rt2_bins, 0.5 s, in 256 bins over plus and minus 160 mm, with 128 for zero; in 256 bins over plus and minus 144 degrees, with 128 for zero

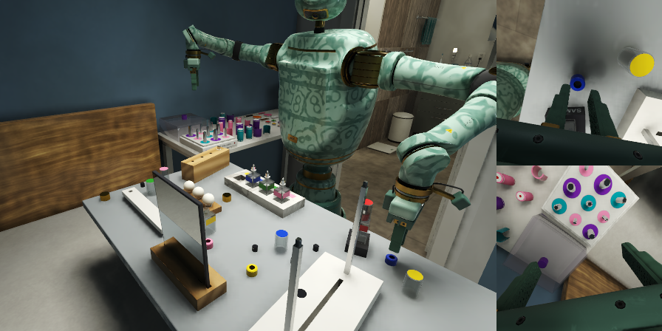R 377 -465 1056, -1 0 -100, 42 91 0, 110. L 295 576 860, 0 0 -100, 94 35 0, 26. Base. Camera 854 868 1275, -46 -79 -41, -87 49 2

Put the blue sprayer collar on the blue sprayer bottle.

0 128 128 128 128 128 128 0 128 127 122 128 128 128 195 128 128 128
